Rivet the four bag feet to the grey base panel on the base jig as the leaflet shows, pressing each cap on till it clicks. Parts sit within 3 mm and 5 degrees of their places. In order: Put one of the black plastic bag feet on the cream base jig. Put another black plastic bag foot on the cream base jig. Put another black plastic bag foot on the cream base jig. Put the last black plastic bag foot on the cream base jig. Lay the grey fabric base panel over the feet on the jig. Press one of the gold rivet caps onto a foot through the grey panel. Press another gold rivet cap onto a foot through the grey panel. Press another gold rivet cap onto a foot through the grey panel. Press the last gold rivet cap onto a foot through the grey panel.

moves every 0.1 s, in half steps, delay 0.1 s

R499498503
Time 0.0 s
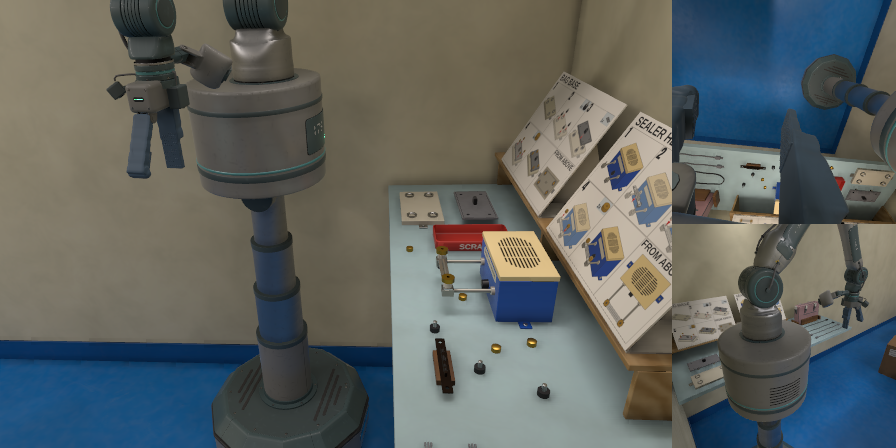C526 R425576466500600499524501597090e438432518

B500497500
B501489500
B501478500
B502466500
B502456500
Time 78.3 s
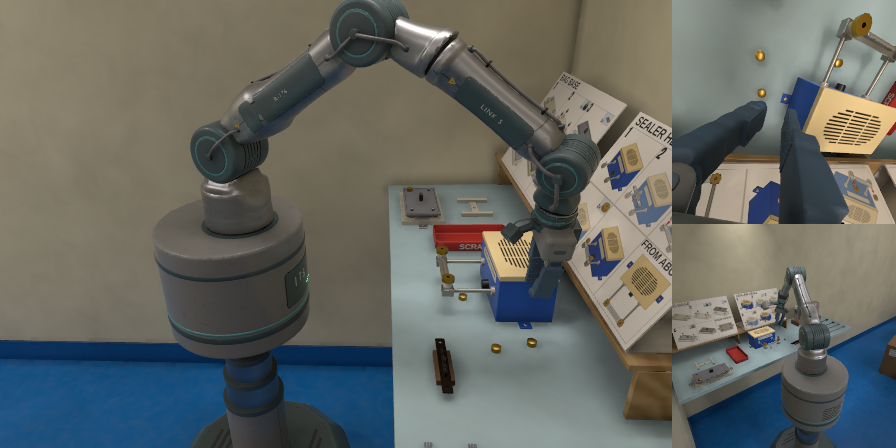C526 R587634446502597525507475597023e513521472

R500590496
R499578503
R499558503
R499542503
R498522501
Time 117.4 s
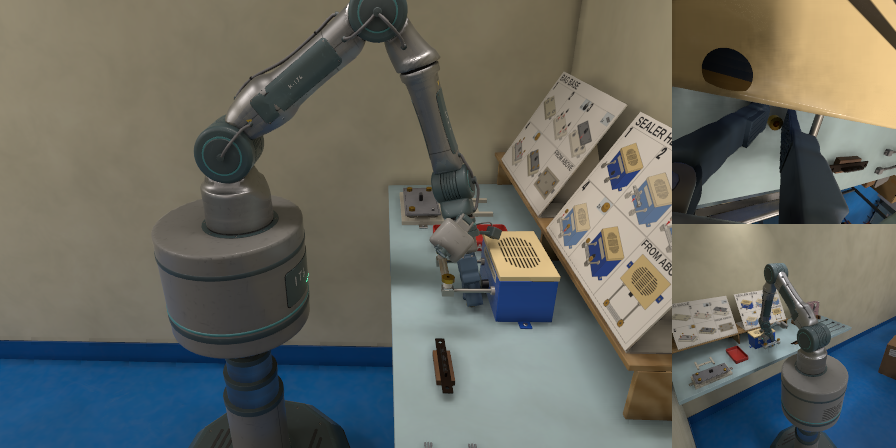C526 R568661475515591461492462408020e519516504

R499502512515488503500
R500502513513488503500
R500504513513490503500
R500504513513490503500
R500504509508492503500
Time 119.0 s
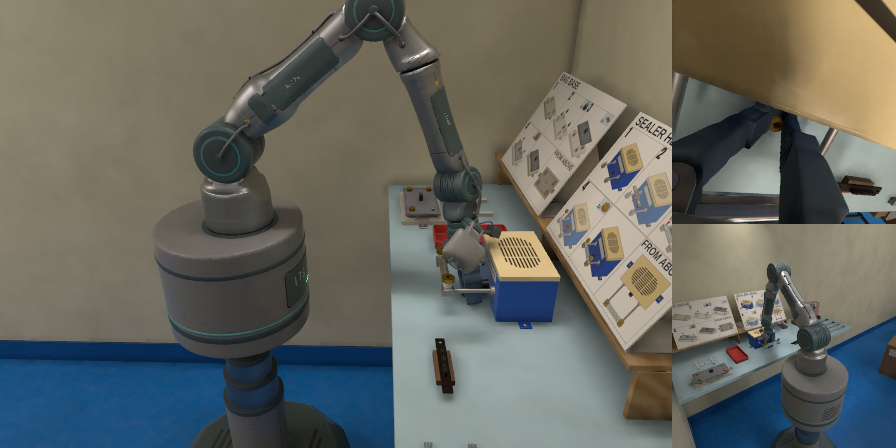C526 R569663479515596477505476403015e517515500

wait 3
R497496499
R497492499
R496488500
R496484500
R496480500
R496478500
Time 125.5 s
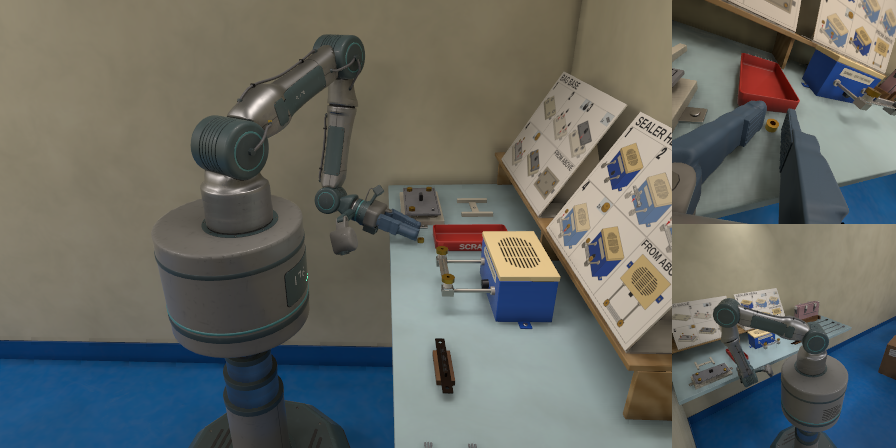C526 R548656550587528458459492409023e499546587

R504490500512498537500
R506496499511496539500
R507496501511496539500
R507496501511498539500
R507496501511498539500
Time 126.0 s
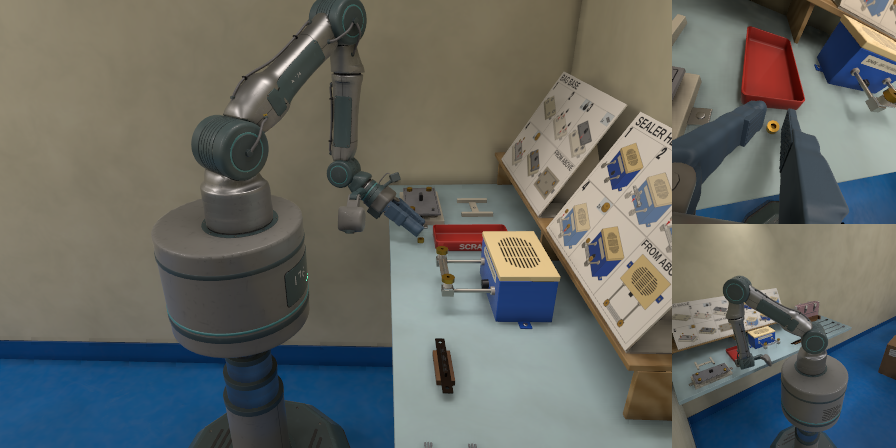C526 R550655550574558465465488407023e500524573

R507496501509498540500
R506496499509498540500
R504494500509500540500
R504494500509500540500
R503496501508500541500
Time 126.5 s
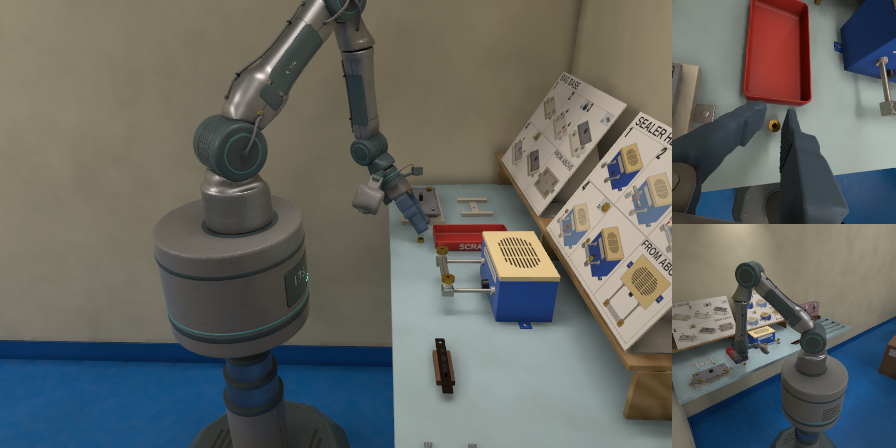C526 R552654550549582471471484406023e499510556

R500500500508498541500
R497502499508498541500
R495502498505498540500
R491502500505498540500
R489502501505498540500
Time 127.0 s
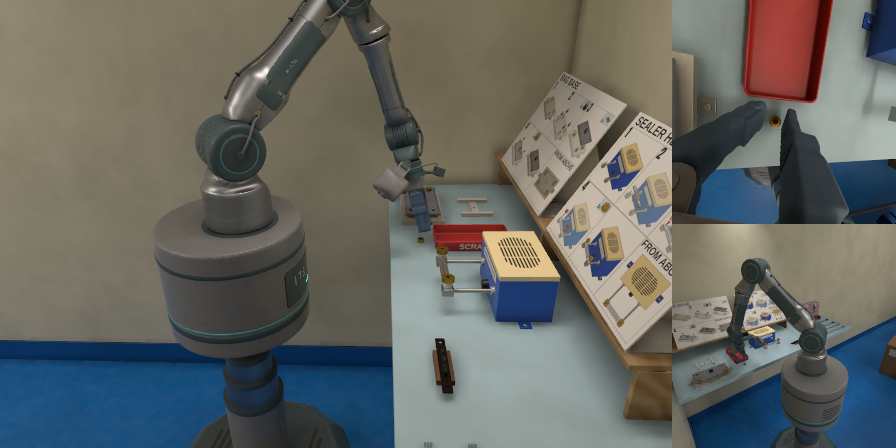C526 R553654551519595475478480405023e502507547

R489502501506498537500
R492502502504500534500
R491500500503500528500
R494498501502500521500
hold
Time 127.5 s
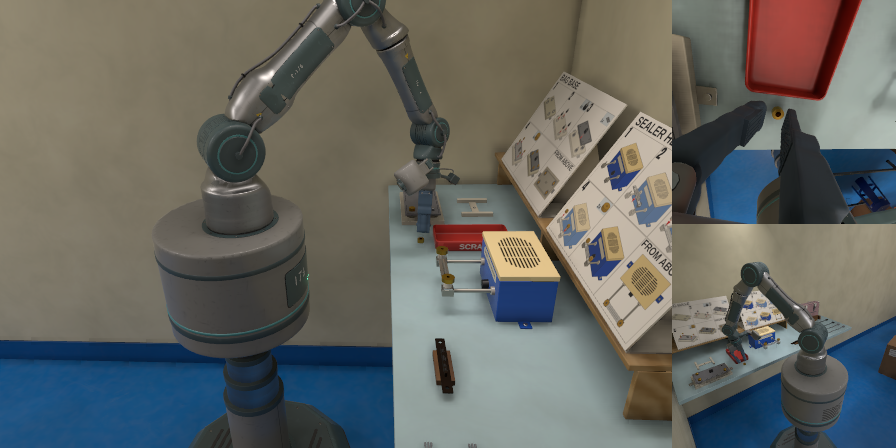C526 R552655551493597478484477404023e509512544

R497498499500500504500
hold
hold
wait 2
R498498496
hold
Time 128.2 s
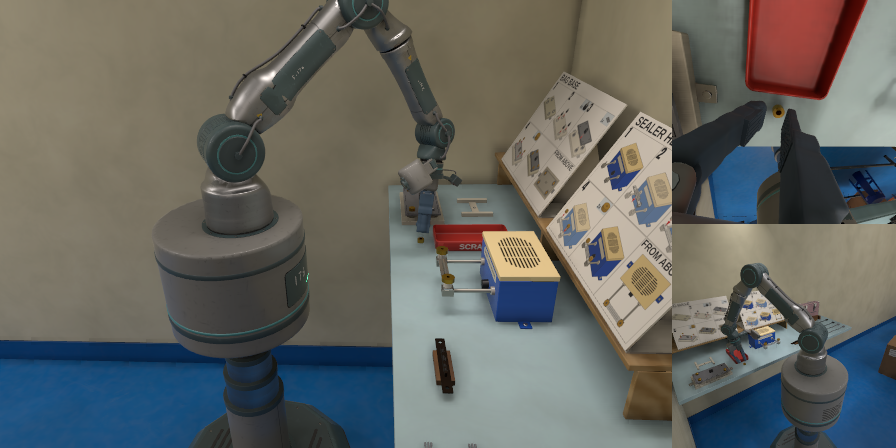C526 R551655551488597478486477404023e510513543

hold
hold
R499502489500494500496
R500510482500488500500
R499520485
R497526495
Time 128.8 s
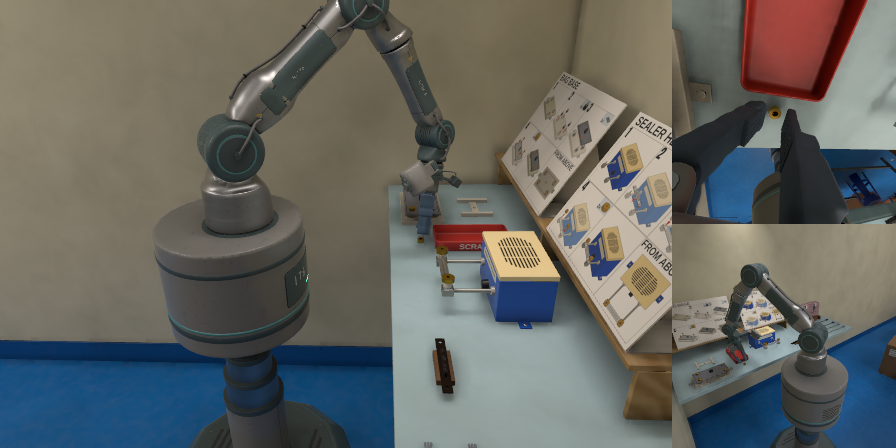C526 R552656549489597478489477403023e511514543

R498524501
R498516501
R497512499
R497510499
R497506499
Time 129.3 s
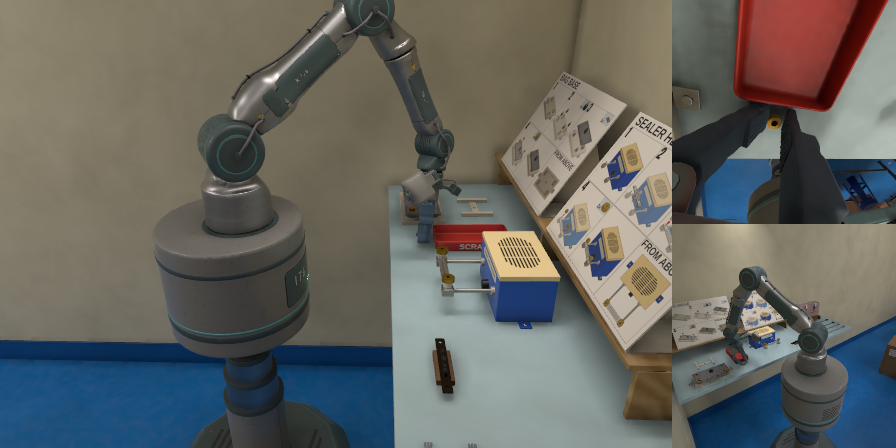C526 R552662549489597477491476403019e514517544

R500500500
hold
hold
R497498499500500500492
R497498499500500500494
hold
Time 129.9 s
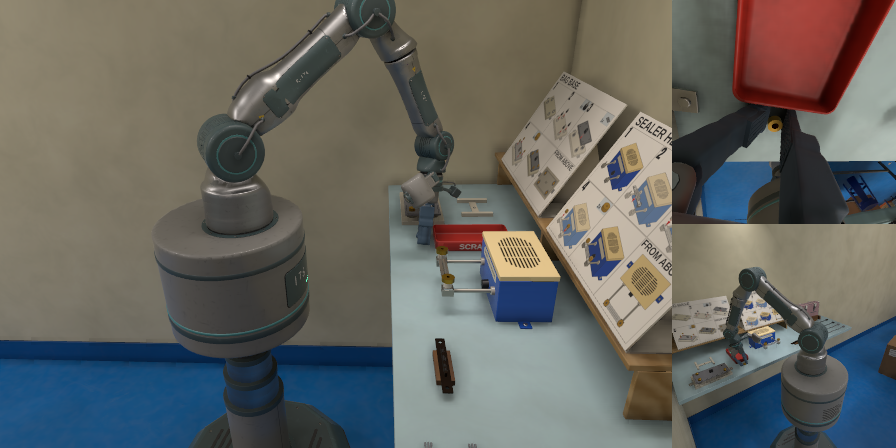C526 R552663549489597478491476403018e514518544

hold
hold
R499498498502500499497
hold
hold
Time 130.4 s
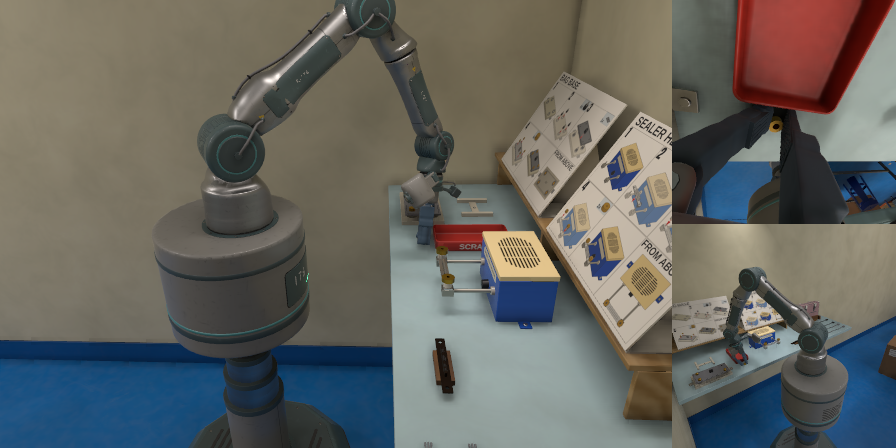C526 R552663549489597478491477403015e514518544

hold
R497498499
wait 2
R497490499499500494500
R496480497498498488500
R495476498500498478500
R494478497499500471500
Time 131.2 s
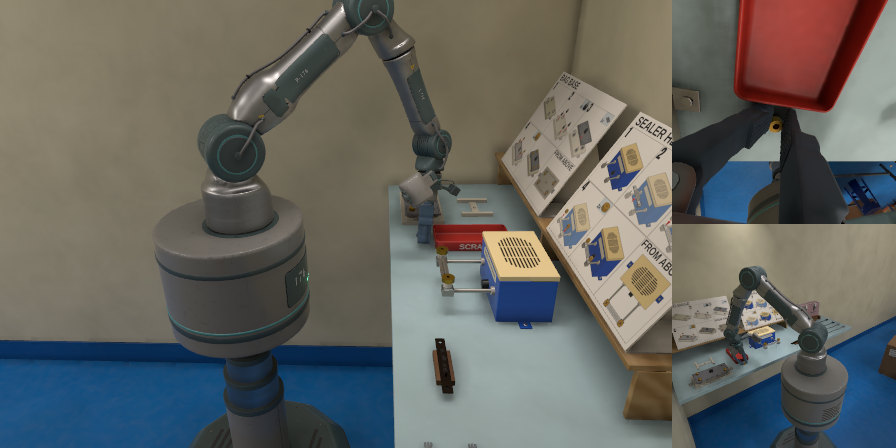C526 R552661549493597477490477403015e512516544

R496484497498500465500
R497488499499500462500
R497492499499500462500
R497492499499502462500
R497494499499502462500
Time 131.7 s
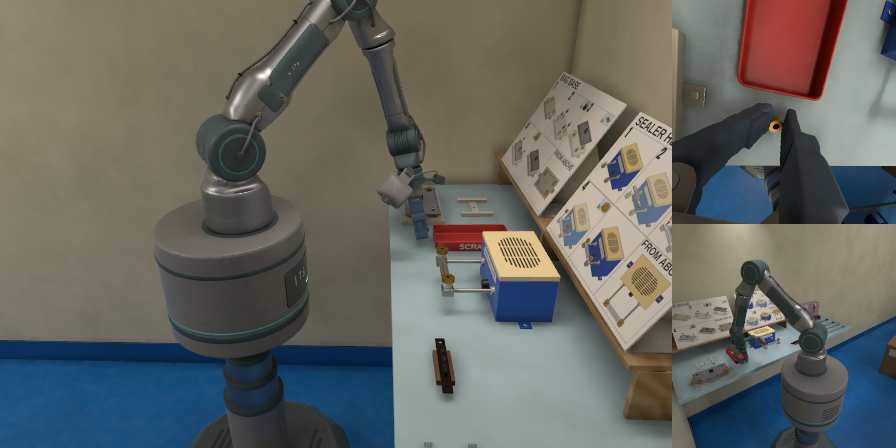C526 R551658548521595477484480403015e504509546

R497494499498502461500
R497492499498502461500
R498492501497502459500
R498492501497502459500
R496494502495502460500
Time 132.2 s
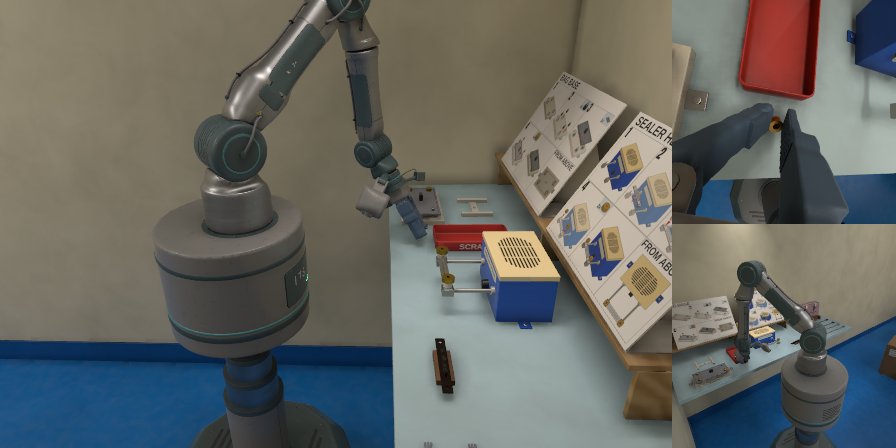C526 R550657548549583474477484404015e501510554

R496494500495504460500
R493494499495504460500
R492494497493504461500
R490496498493504461500
R489498497493504461500
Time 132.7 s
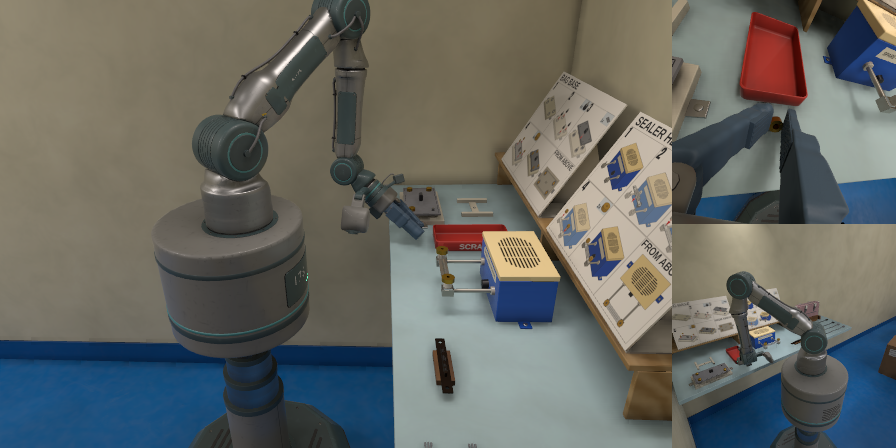C526 R549656549573561470469490405015e502522568

R487498497493504461500
R487498497491506462500
R488498499490506463500
R490498498491506464500
R490498498492504466500
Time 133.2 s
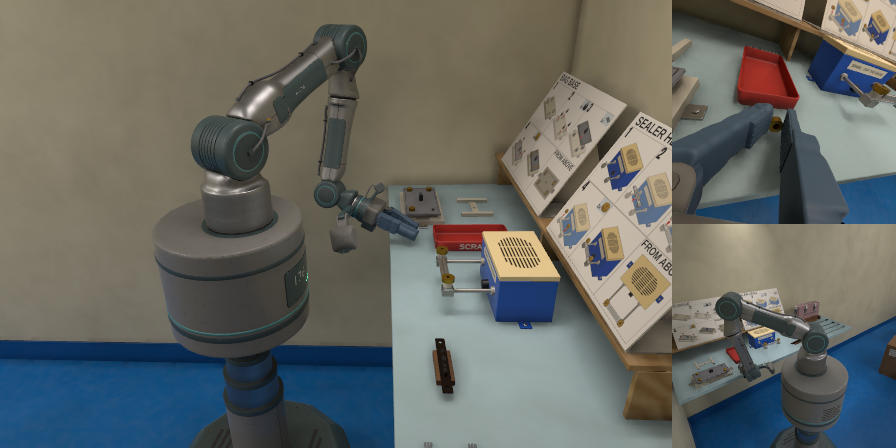C526 R547657548587532463463495407015e500542585

R492500497492504472500
R492500497493504479500
R495506498494504485500
R495512498496502488500
R496512500496500493500
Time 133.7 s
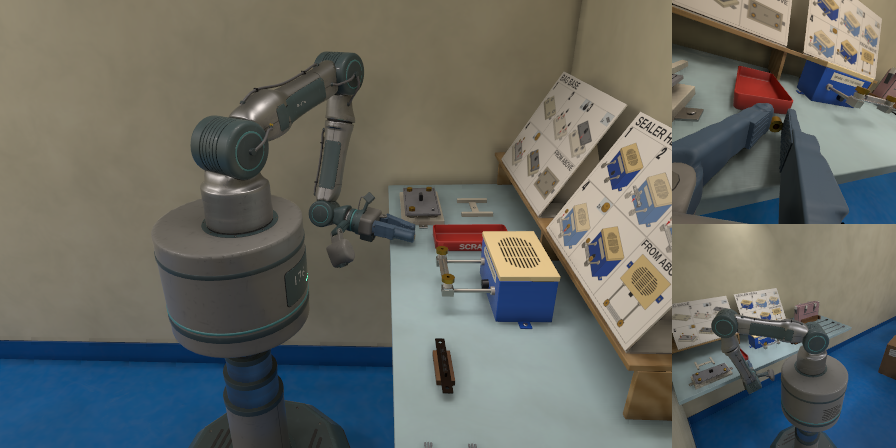C526 R545657548591510459459499409015e499558592

hold
hold
hold
R499498498502500499506
hold
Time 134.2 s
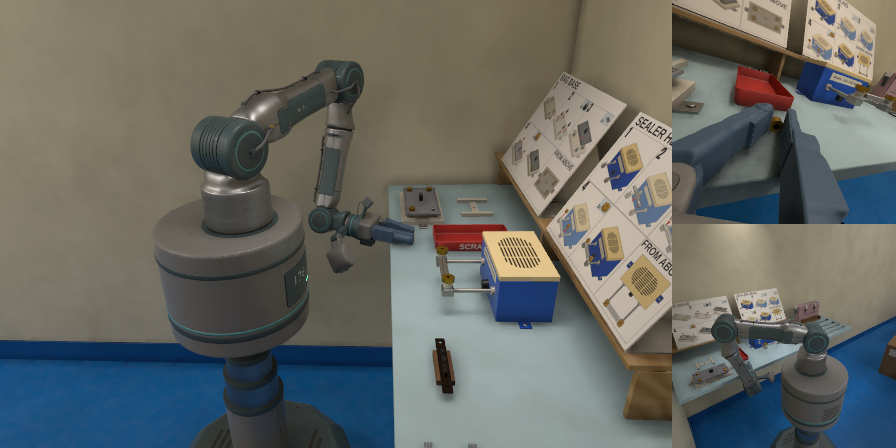C526 R545659548591507459459498409015e499563593

hold
hold
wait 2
R496494497
R497492495501500502500
R497488495501500506500
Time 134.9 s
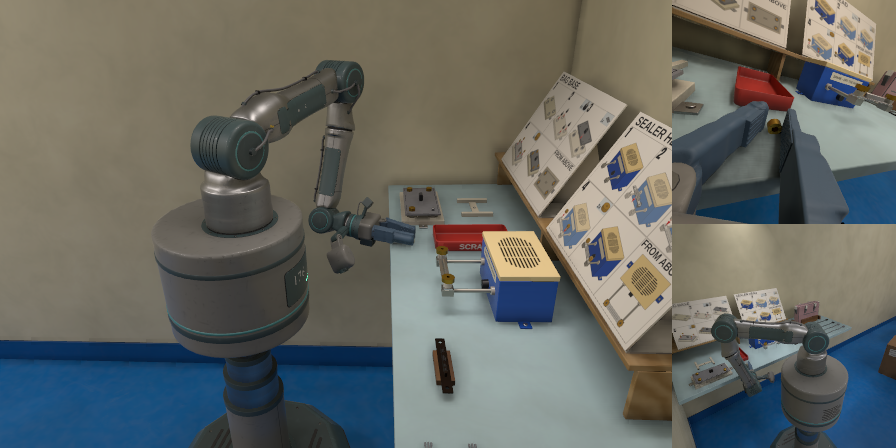C526 R545659548591507459459499409021e499563593

R498482496504500512500
R499476498507500519500
R502474499511500526500
R504482500511498530500
R504490500511496535500
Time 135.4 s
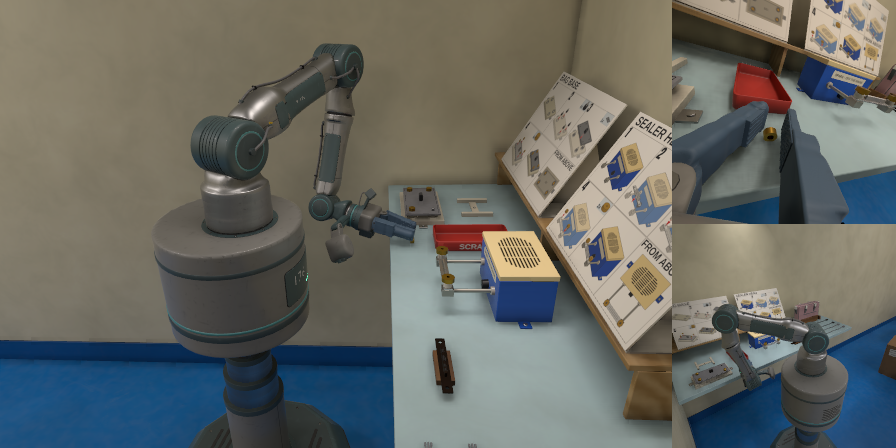C526 R545655548589520459459498409021e499550589

R503496501510496537500
R503496501512496537500
R502498504512496537500
R504500503510496537500
R504498503510496537500
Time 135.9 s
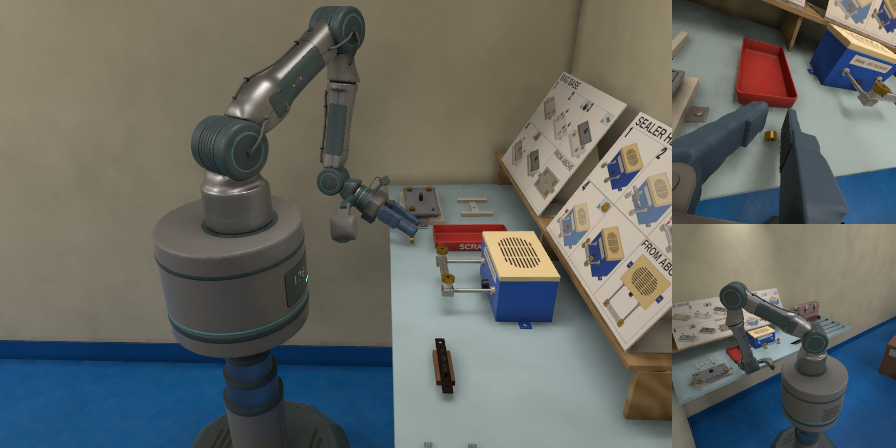C526 R547654548580549466463494407021e499528576

R504498503510496537500
R504498503510496537500
R504498503509496538500
R503498501508498537500
R501498502508498537500
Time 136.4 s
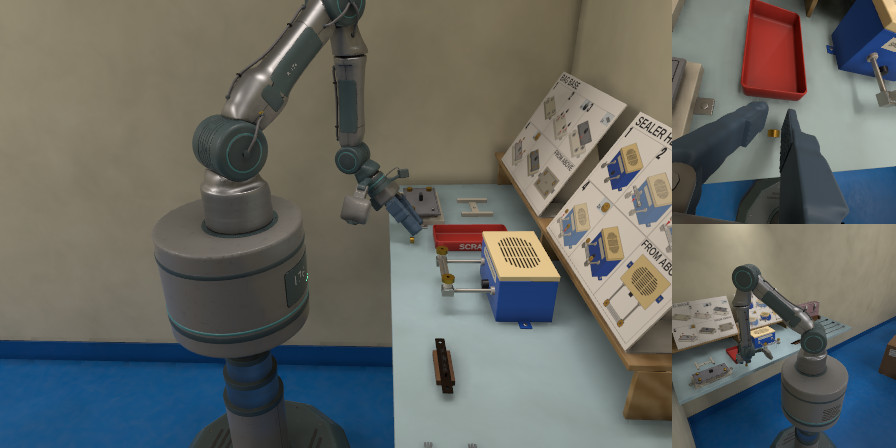C526 R548654549560575473469490405021e499512559

R499498503509498538500
R498500501507496539500
R496502500506494537500
R496502500504494534500
R494502501506494533500
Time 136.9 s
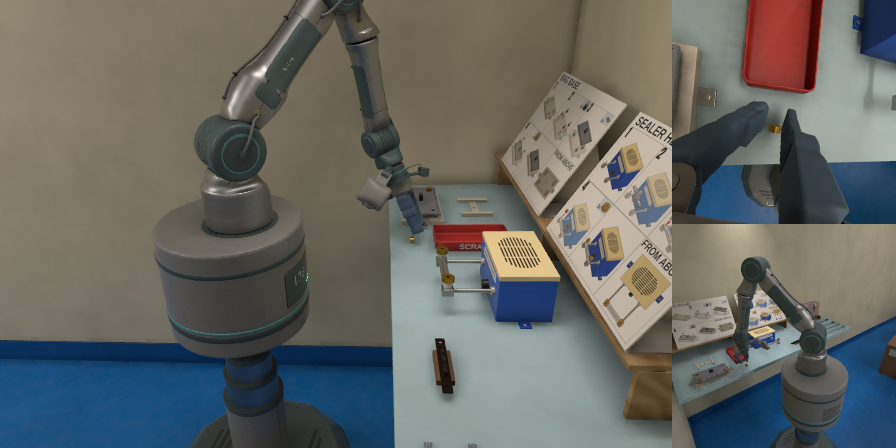C526 R548655550536590478475486404021e499506548

R493502499504494534500
R493502499503494532500
R491502500502494530500
R492502502502494526500
R493500499503496523500
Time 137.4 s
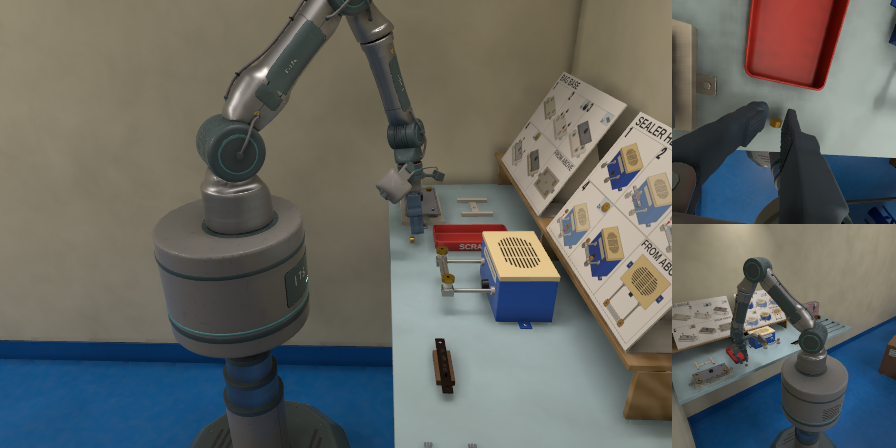C526 R548655550509598482485483403021e504507543

R495498498501498515500
hold
R496498500
R496498500500500500500
R497498499
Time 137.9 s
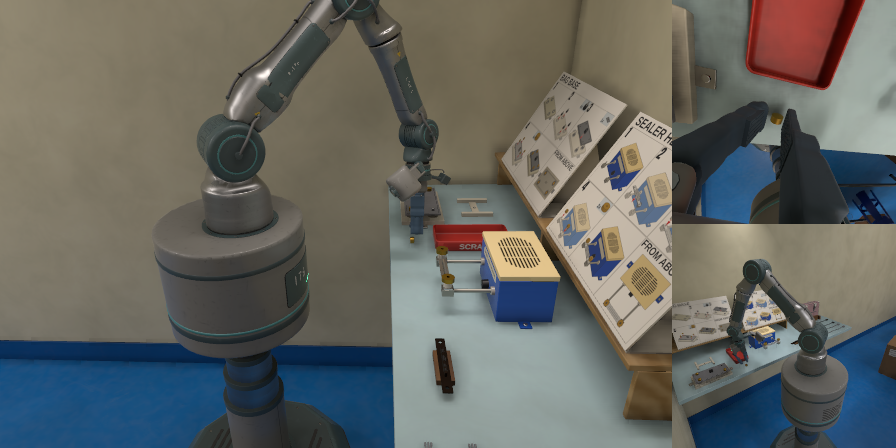C526 R547656550498598482489482402021e506509542

hold
R498498496
R494500492500498500500
R491502487500496500500
R494506488
R496506493
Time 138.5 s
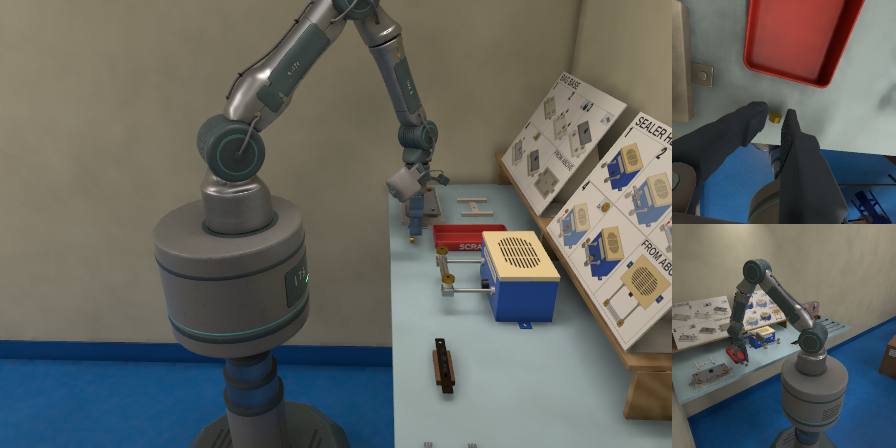C526 R547656549498598482490482402021e506509542

R498510496
R497510499
R497514499
R498516501
R498520501
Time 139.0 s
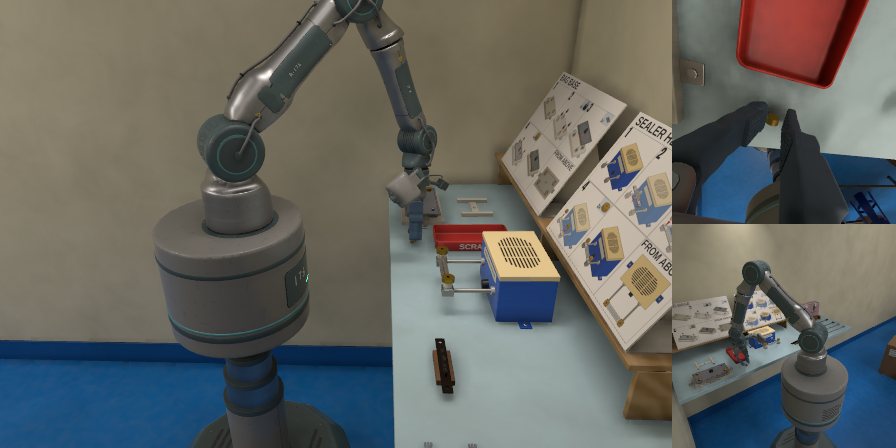C526 R546659548498598482491482402021e508511542

R498518501
R497512499
hold
hold
R499498498502500499491
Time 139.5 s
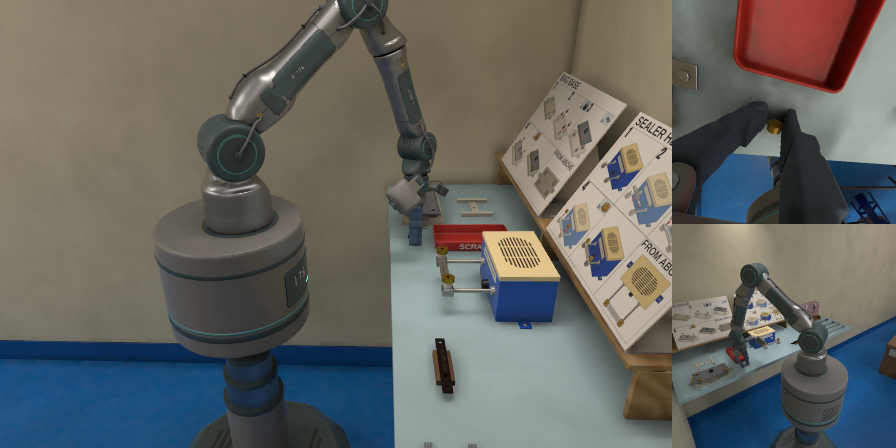C526 R546663549499598482491482402021e510513544

hold
hold
hold
hold
R497498499500498500495
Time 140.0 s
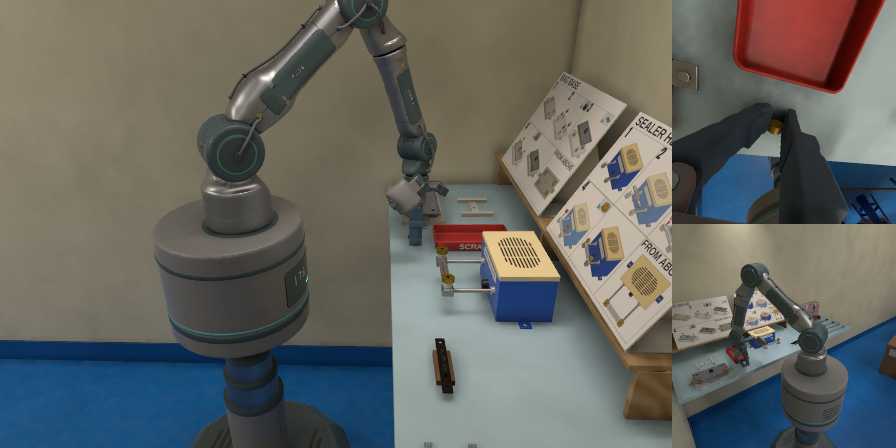C526 R546663549499599483491483402016e510513543

hold
hold
R499492498499500494500
R501484497498498488500
R501478497500498478500
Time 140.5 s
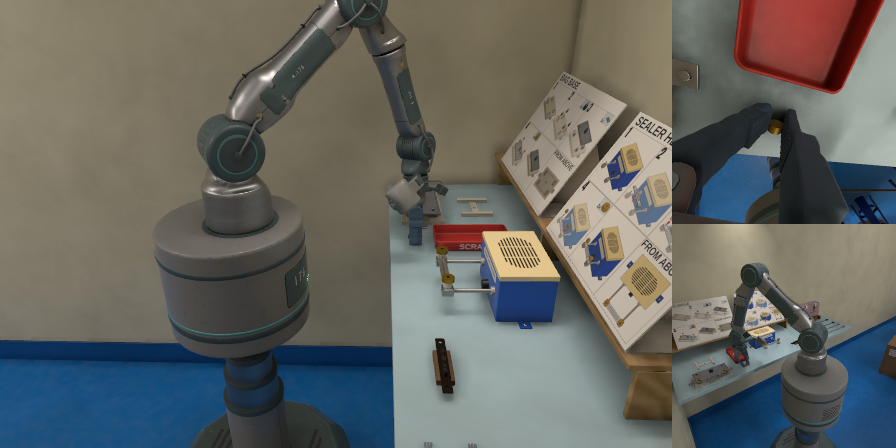C526 R547663549501598483491483402016e510513543

R501480497500498473500
R502484499501500470500
R502490499499500471500
R502494499500500473500
R502494499499500471500
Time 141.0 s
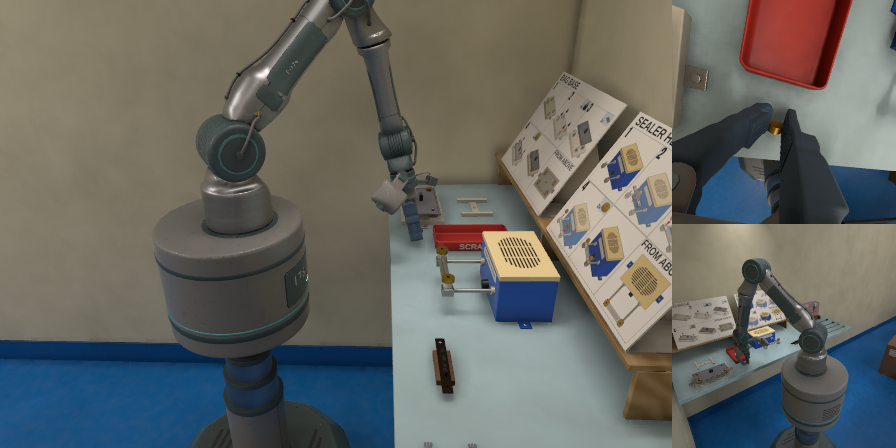C526 R547659548523596483489485402016e504508545

R502492499499502471500
R503492501499502467500
R503492501500502464500
R503494501499502460500
R503492501498502461500
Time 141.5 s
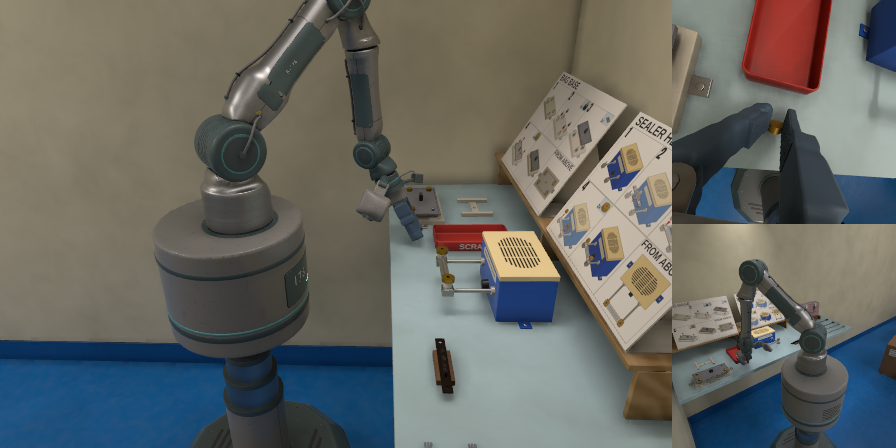C526 R548658548544588481484487402016e502509550

R502494499498504461500
R502494499495504460500
R500498500495504460500
R499498498493504461500
R499496498494504463500
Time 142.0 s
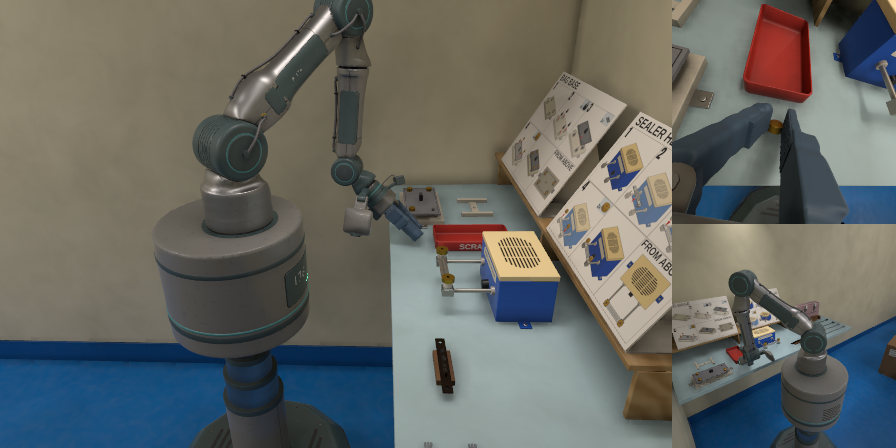C526 R549658549570568478478491403016e503519563

R498496496496504466500
R499498498496504471500
R499500498496502475500
R499502498494502480500
R497508499495500487500
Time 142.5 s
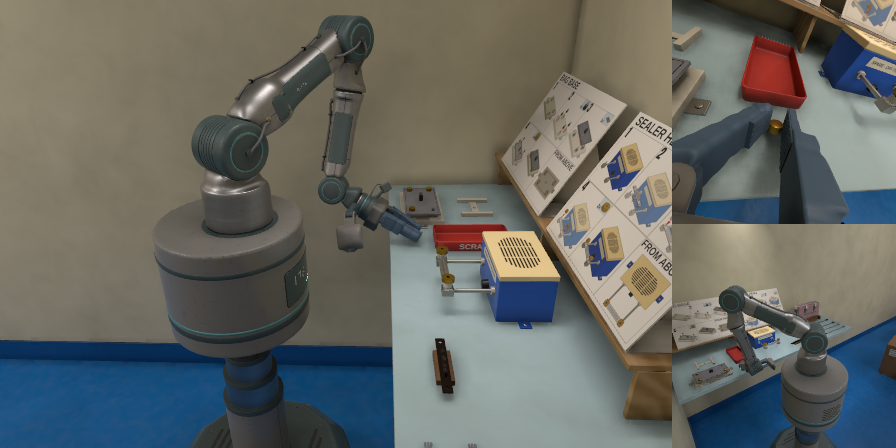C526 R549658548586544473473495404016e504535577

R496510497497500490500
hold
hold
hold
R497498499500500500510
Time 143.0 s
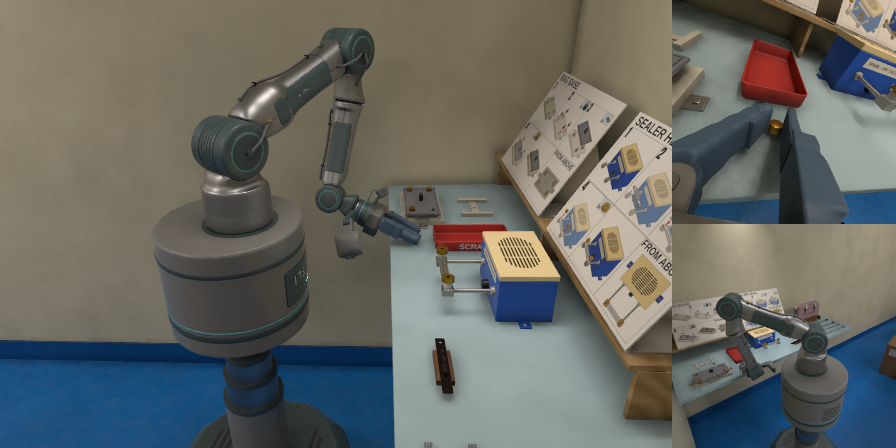C526 R549660548588539472472495404016e505542581

R497498499500500500506
hold
hold
hold
hold
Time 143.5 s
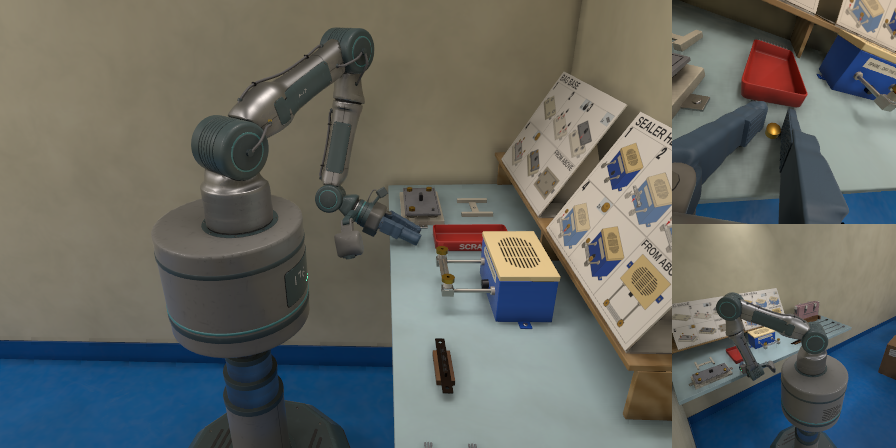C526 R549660548588539472472495404022e505542581

R499490498501502506500
R499482498503502514500
R497478499505502522500
R495480498506502529500
R496486500507502535500
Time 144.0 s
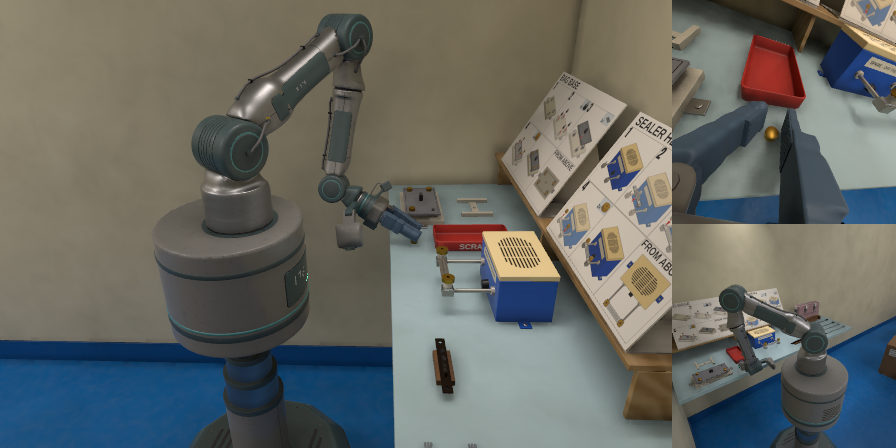C526 R549657548583549472472493404022e504534577

R495492503507502539500
R494498501505502540500
R495498503505504540500
R495496503505504540500
R495494503506504542500
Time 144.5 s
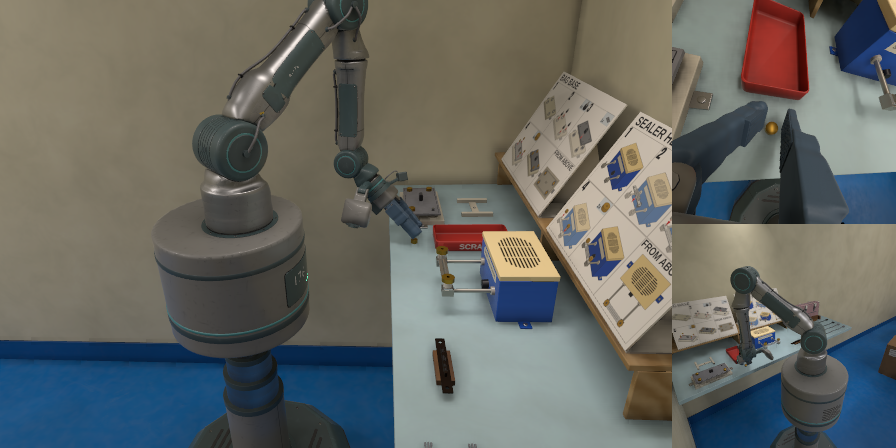C526 R548656549562574473472488405022e500515562

R492496502506504542500
R493496504507506539500
R491498505506506537500
R492498502506506537500
R493500499504504538500
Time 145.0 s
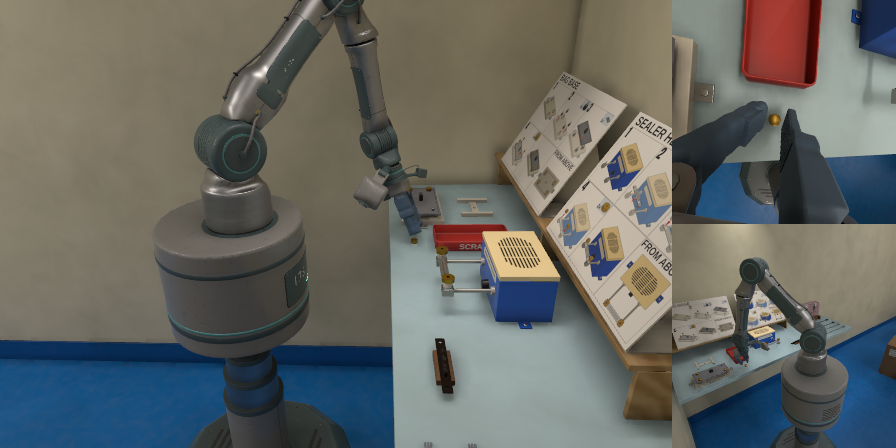C526 R547655550532591475473483405022e499507551

R493500499504504538500
R489500501503504537500
R489500501504506534500
R491500500503506528500
R493500499505504522500
